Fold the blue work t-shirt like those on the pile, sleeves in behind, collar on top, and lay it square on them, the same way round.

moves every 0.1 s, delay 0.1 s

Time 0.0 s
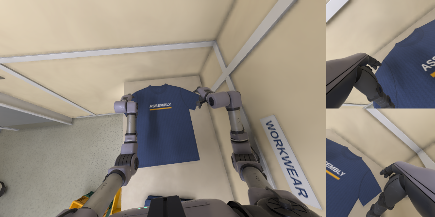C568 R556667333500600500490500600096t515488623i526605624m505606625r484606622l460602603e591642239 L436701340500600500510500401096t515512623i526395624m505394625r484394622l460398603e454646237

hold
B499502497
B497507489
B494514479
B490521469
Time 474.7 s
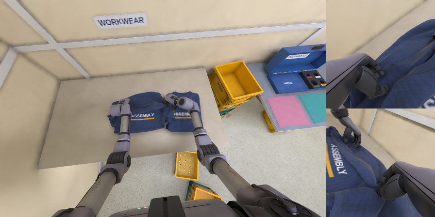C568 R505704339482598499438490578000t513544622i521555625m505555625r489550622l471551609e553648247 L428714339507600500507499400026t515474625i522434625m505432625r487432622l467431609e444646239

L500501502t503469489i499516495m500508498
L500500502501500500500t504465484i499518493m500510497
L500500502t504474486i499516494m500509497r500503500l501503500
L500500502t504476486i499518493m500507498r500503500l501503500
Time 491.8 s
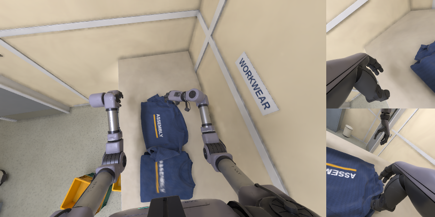C568 R512685335487599509407485532059t515510624i524584625m505584625r486584622l464584609e560647249 L421678335508599492506491401051t515486624i524420625m505420625r486420622l465420610e439646239

R509509497504488498500t500498500i500501500m500501500r500502500l500501500
R509510497504488498500t500499500
R509510496503487498500t500499500i500501500m500501500l500501500
R509509496503487498500t500499500
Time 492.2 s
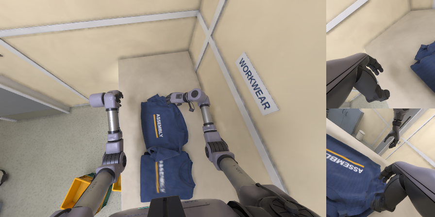C568 R516689333488598512402486513061t515509624i524585625m505585625r486586622l464586609e563646251 L421678335508599492506491401051t515486624i523420625m505420625r486420622l465420610e439646239

R509510497504488498500t500498500i500502500m500502500r500501500l500501500
R509510497504488498500
R509509497503488498500t500499500
R505505498502493499500
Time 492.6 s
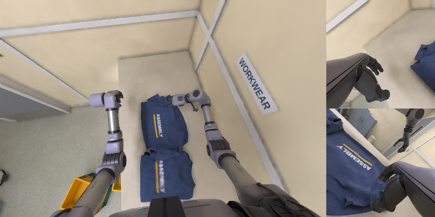C568 R520693332488598516401489493064t515507624i524586625m505587625r486586622l464587609e564645253 L421678335508599492506491401051t515486624i524420625m505420625r486420622l465420610e439646239

hold
hold
R500500500
hold
L499501500
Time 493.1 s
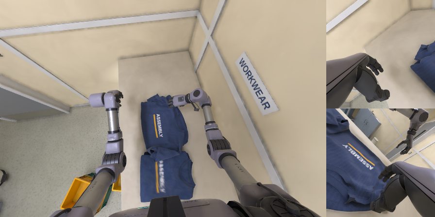C568 R521694331488598516401489489065t515507624i524587625m505587625r486586622l464587609e565644253 L421678335508599492506491401051t515486624i523420625m505420625r486420622l465420610e439646239

L496503500501499502500
L493505501503498504500
L490507501504497505500
L487509501505497507500
